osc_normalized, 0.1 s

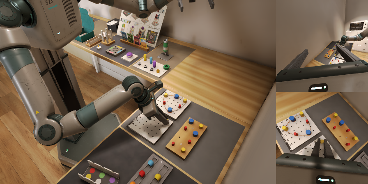R 653 -123 35, 45 24 -86, 47 -88 0, 16. L 677 289 404, 33 -92 -19, -94 -33 -4, 128. Camera 787 -663 719, -32 67 -67, 92 38 -7

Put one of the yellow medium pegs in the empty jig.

[0.000, 0.000, 0.000, 0.000, 0.000, 0.000, 0.44, 0.000, 0.000, 0.000, 0.000, 0.000, 0.000, -1.00]
